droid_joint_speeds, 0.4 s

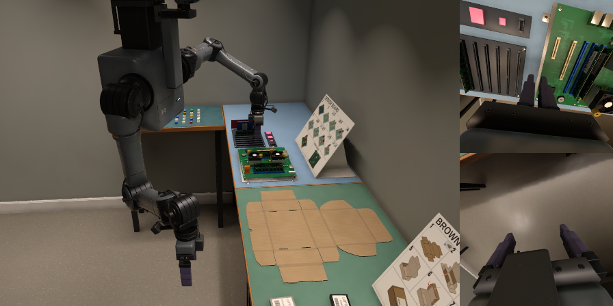R joints -3 -5 39 121 -5 -116 -48, 313 -447 99, 0 0 -100, 24 -97 0, 94. L joints 76 94 -105 104 -62 -6 -62, 290 565 87, 0 0 -100, 34 -94 0, 13. Torso joints 497. Base. Camera 673 -1230 897, -25 86 -45, 96 28 -1

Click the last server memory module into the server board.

[0.00, 0.00, 0.00, 0.00, 0.00, 0.00, 0.00, 0.00, 0.08, 0.22, -0.21, -0.41, 0.15, 0.23, -0.58, 0.83, 0.001, 0.000, 0.000, 0.000]
